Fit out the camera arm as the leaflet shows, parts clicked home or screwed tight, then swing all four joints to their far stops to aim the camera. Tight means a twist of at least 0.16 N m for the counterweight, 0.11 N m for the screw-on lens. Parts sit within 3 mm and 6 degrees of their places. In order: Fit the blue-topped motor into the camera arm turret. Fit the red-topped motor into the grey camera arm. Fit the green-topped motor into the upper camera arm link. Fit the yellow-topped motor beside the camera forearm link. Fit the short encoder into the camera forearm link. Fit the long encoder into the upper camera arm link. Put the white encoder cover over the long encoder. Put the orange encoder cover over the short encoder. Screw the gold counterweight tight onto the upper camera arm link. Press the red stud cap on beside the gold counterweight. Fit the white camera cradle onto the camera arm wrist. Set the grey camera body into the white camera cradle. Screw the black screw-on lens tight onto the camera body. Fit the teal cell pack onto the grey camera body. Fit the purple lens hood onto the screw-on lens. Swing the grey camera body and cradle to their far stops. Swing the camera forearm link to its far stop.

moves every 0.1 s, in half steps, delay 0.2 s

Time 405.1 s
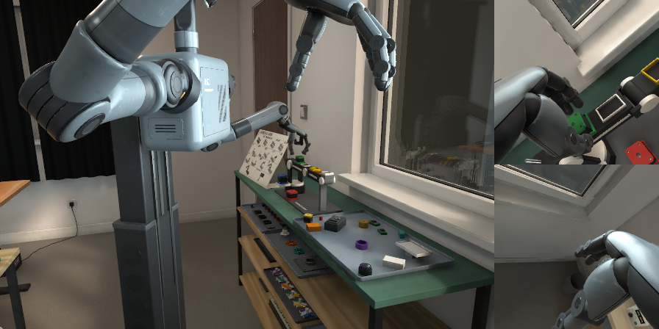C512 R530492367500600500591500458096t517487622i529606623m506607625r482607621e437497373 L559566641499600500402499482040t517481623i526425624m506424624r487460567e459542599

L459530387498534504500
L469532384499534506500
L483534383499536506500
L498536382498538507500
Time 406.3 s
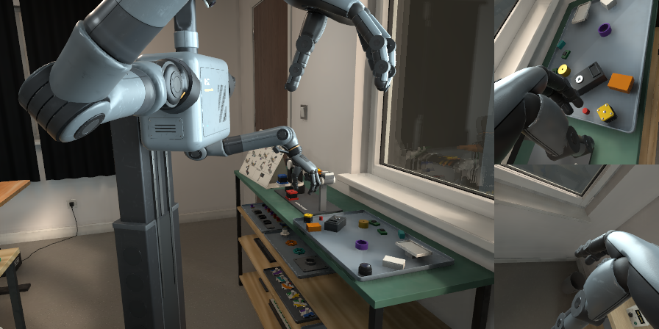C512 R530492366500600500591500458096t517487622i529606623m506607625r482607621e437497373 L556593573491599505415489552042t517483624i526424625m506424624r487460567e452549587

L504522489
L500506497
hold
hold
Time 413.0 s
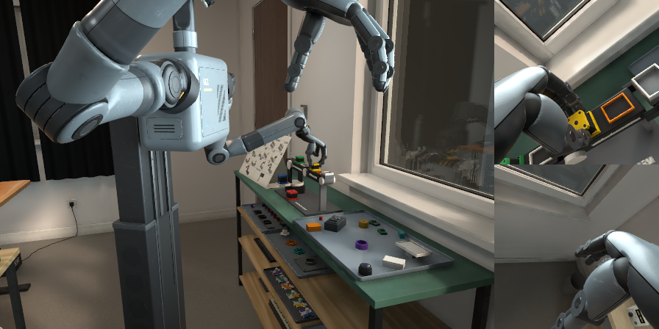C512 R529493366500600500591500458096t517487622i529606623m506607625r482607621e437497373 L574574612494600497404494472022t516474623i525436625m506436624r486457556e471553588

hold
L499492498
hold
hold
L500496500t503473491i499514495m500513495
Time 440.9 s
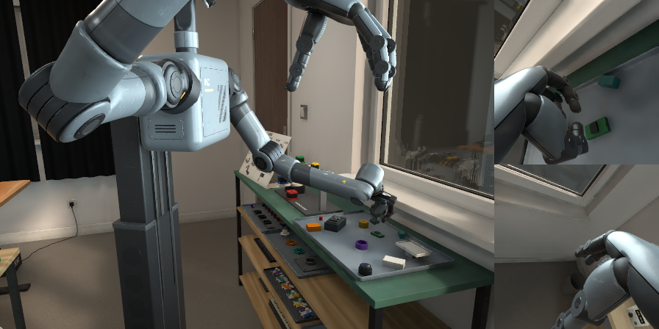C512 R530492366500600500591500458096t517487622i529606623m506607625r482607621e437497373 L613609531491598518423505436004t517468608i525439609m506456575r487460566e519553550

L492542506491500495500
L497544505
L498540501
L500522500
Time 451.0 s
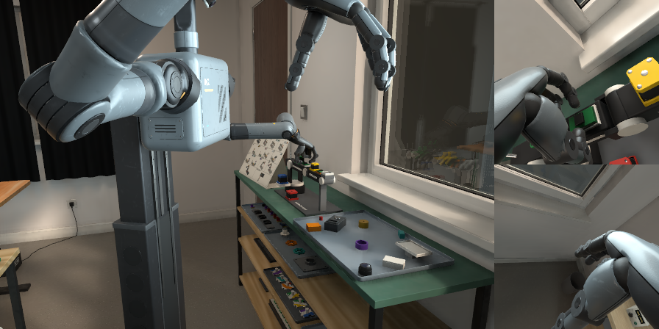C512 R530492366500600500591500458096t517487622i529606623m506607625r482607621e437497373 L566578637498599510410502456016t517477608i526431610m506457571r487460563e456533607

L503472498r500500501
L505446496m500500501
L503436495
L503442495e504478517
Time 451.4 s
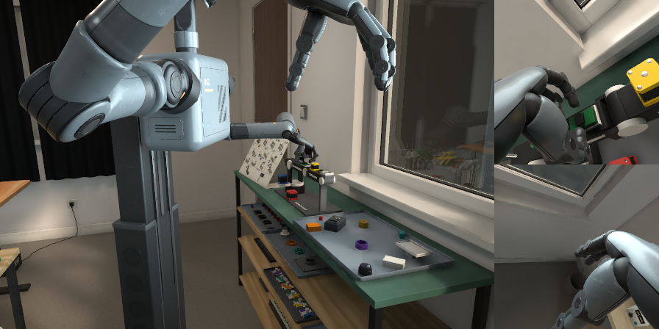C512 R530492367500600500591500458096t517487622i529606623m506607625r482607621e437497373 L567576636498599510410503456016t517476608i526431609m506456574r487460566e456532607

L502464496
hold
hold
L501500502
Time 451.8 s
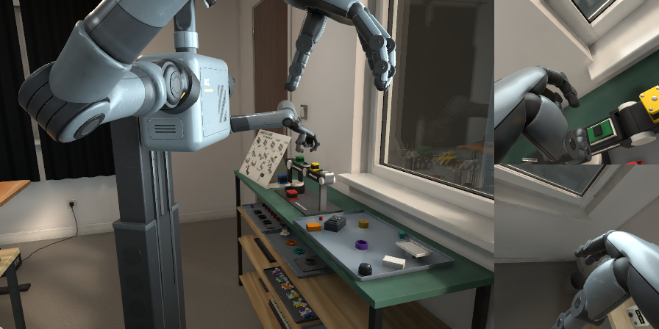C512 R530492366500600500591500458096t517487622i529606623m506607625r482607621e437497373 L567565635498599510410503456016t517476608i526431609m506456575r487460566e457528610

hold
Lt500502504i500496506m500500504
Lt499511512i501485514m500495522
Lt499525515i502471515m500473542
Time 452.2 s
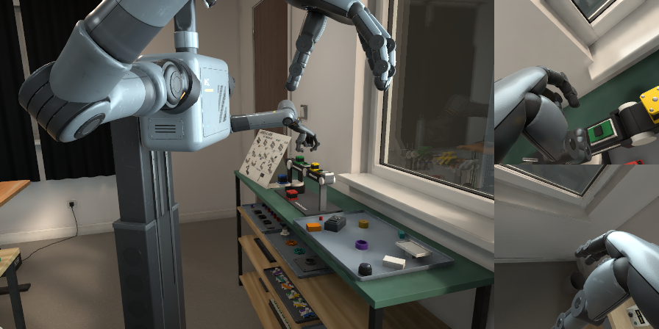C512 R530492366500600500591500458096t517487622i529606623m506607625r482607621e437497373 L567565636498599510410502456016t517476608i526431609m506456575r487460566e457528610

Lt500530511i503469508m500448544
Lt500526503m500447528
Lm500464509
Li500497499m500480500
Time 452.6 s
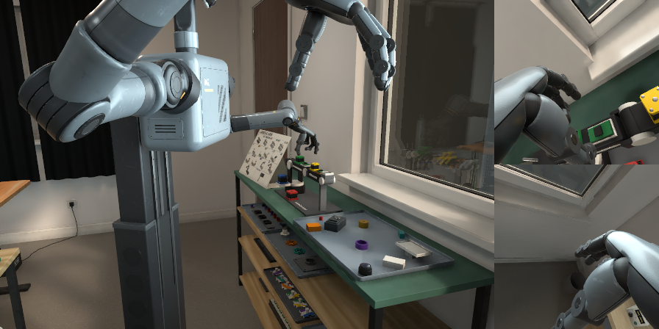C512 R530492366500600500591500458096t517487622i529606623m506607625r482607621e437497373 L567565636498599510410502456063t516498623i528403625m506435616r487460566e457528610

hold
Li500499500
L500496500t500498501i499507502m500503500
L500476497t500493502i499513502m500510500
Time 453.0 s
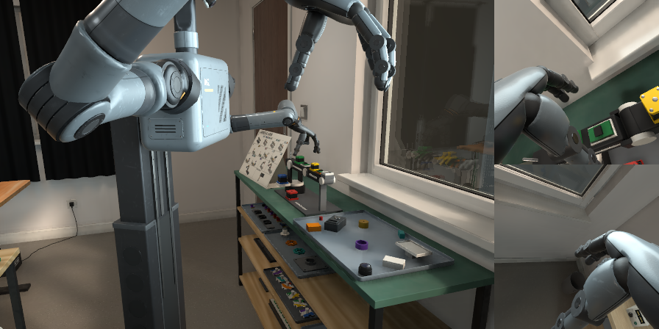C512 R530492366500600500591500458096t517487622i529606623m506607625r482607621e437497373 L567565636498599510410502456096t516512622i529394623m506395625r487460566e457528610

L504456492t500488502i499515501m500512500
L513454477500498500500t500487501i499511500m500512500
L526466459497496500500i499509499m500512500
L542496434496492501500i499511500m500512500
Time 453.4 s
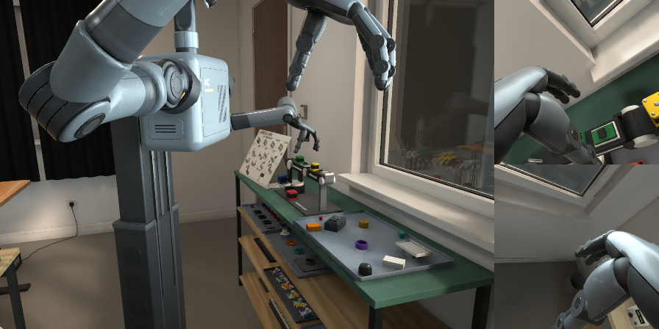C512 R530492367500600500591500458096t517487622i529606623m506607625r482607621e437497373 L568560635498599510410502456087t516507623i528406625m506402625r487460566e457527611

L555520415494490499500t500496499m500512500
L562534404494490499500t500491499m500505500
L564538398494490499500t500489500m500504500
L563538396493490498500t500498500i500503500m500502500e580522488
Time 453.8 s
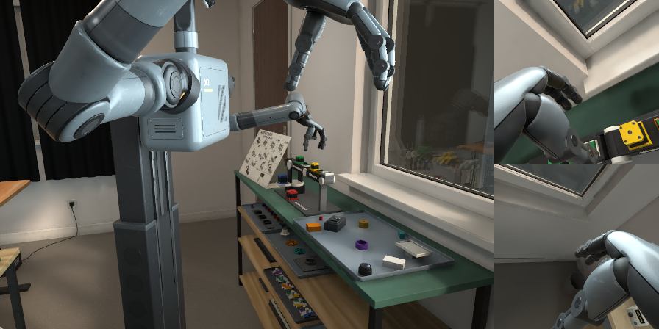C512 R529492366500600500591500458096t517487622i529606623m506607625r482607621e437497373 L576558622497600507413501451063t517497624i527418625m506416625r487460566e466529612

L560538396493488498500t501488499i499508499m500509498r500499498
L556536394493488498500t500498500i500500499m500501500r500500501
L552538392492490499500t501490499i500503499m500504499r500499500
L548538390492490499500t500502500i500496500m500496501r500500501
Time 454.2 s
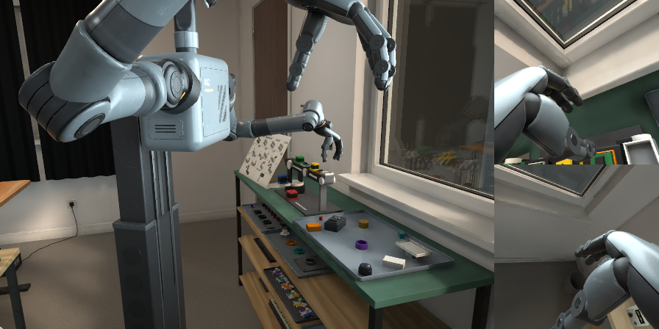C512 R530492366500600500591500458096t517487622i529606623m506607625r482607621e437497373 L589566599497600503417500444050t517489624i526423625m506422624r487460566e483535609

L543538387493488498500
L536538384493488498500i500497501
L530540384493490498500
L524540383492490496500e549526433
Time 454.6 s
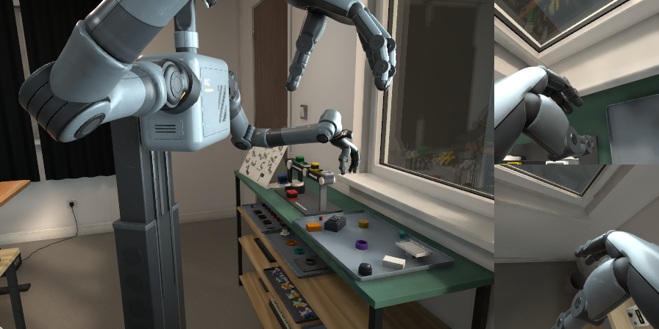C512 R530492366500600500591500458096t517487622i529606623m506607625r482607621e437497373 L600574575498600498422497437045t517484623i526422624m506422624r487460566e499542599

L520538381492488496500e545522431
L516538382493488498500
L510538382493488498500
L502538381495490497500
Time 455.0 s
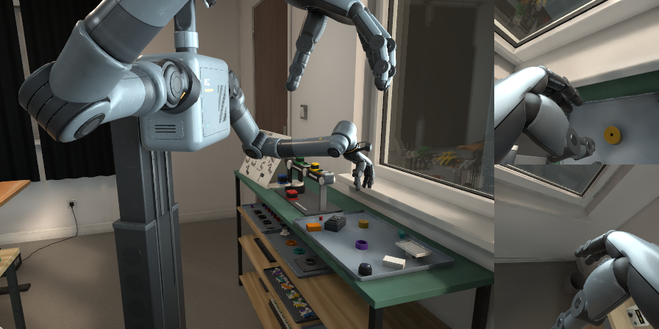C512 R530492366500600500591500458096t517487622i529606623m506607625r482607621e437497373 L606583550500600492428495431048t517485623i526421625m506421625r487460566e510549584

L498538379493490495500
L492538378492488496500e519508421
L488536379493488498500e518502419
L486536380495490497500e513498418
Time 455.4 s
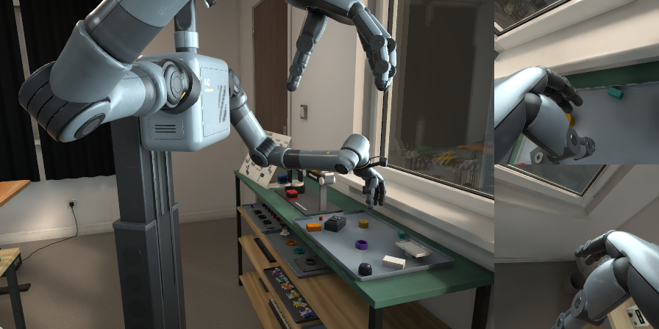C512 R530492366500600500591500458096t517487622i529606623m506607625r482607621e437497373 L607591524503599488434493425048t517486623i526421625m506421625r487460566e516552566

L486538380493490498500e519490421
L486536386493490498500e531478437
L487532398495490497500e531474439
L493526424e519478447
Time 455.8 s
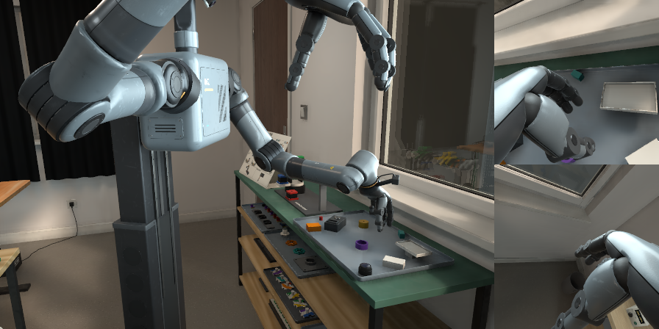C512 R530492366500600500591500458096t517487622i529606623m506607625r482607621e437497373 L604599497506599484440491420048t517486623i526421625m506421625r487460566e520552548

L497520451496496498500
L500512477
hold
hold
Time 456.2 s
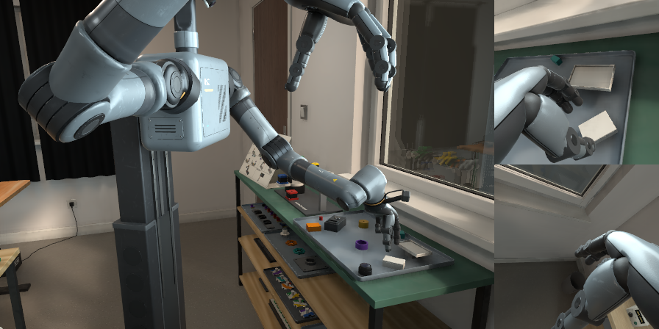C512 R530492366500600500591500458096t517487622i529606623m506607625r482607621e437497373 L603605480509598482445490417048t517486623i526421625m506421625r487460566e525547536

hold
L506522501
L510542497
L509548495
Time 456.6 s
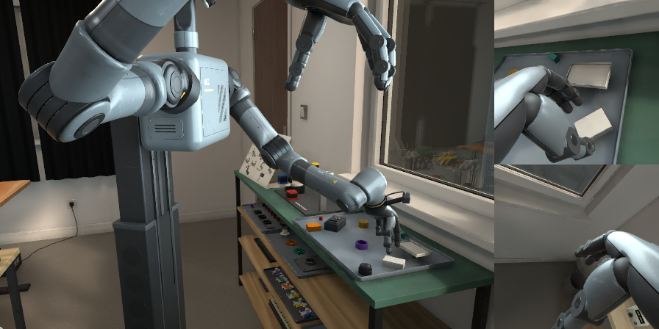C512 R530492366500600500591500458096t517487622i529606623m506607625r482607621e437497373 L603605479509598482445489417048t517486623i526421625m506421625r487460566e525547536

L507542497
L504524499
L501508502
hold
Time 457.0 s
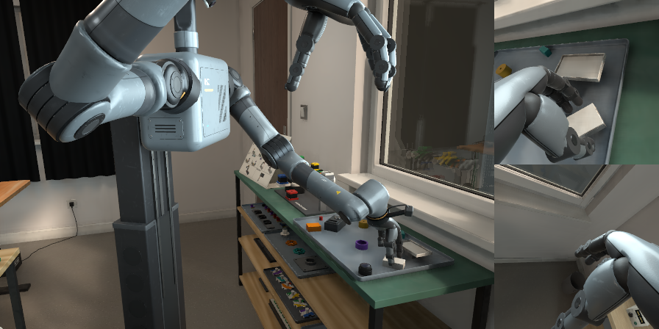C512 R530492366500600500591500458096t517487622i529606623m506607625r482607621e437497373 L605615479509598482445489417048t517486623i526421625m506421625r487460566e525545531

hold
L499500498t500497500i500503500m500503500
L500502497t500491500i499509500m500509500
Lt500487500i499512500m500512500
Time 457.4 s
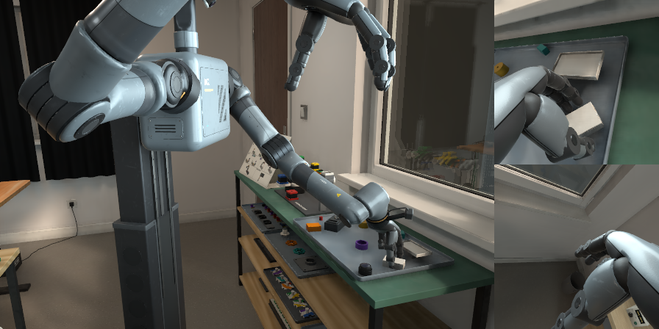C512 R530492366500600500591500458096t517487622i529606623m506607625r482607621e437497373 L605616479509598481445489417048t517486623i526421625m506421625r487460566e525545530

Lt500489500i499513500m500512500
Li499507500m500507500
Lt501489497i500506498m500505498r500500499
Lt502475492i499511496m500509495r500500497
